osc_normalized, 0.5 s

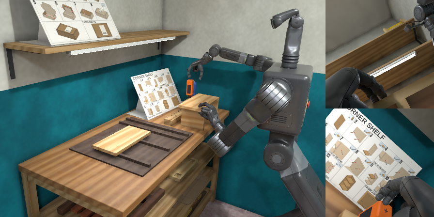R 608 -457 262, 7 0 -100, 100 -1 7, 62, tips 15 8 124, 24 85 125, 6 85 125, -10 40 66, -22 39 60. L 441 -180 143, 98 -22 2, 1 -1 -100, 27, tips 15 -26 124, 24 -67 126, 6 -68 125, -10 -40 66, -22 -39 60. Base. Camera -105 1272 689, 45 -83 -34, -87 -49 3

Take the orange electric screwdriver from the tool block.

[0.262, -0.158, -0.045, 0.015, 0.152, 0.166, -0.28, 0.000, 0.000, 0.000, 0.000, 0.000, 0.000, 0.000, 0.000, 0.000, 0.000, 0.000, 0.000, 0.000, 0.000, 0.000, 0.001, -0.001, 0.004, 0.000, 0.000, 0.000, 0.46, 0.000, 0.000, 0.000, 0.000, 0.000, 0.000, 0.000, 0.000, 0.000, 0.000, 0.000, 0.000, 0.000, 0.000, 0.000, 0.000, 0.000, 0.000]
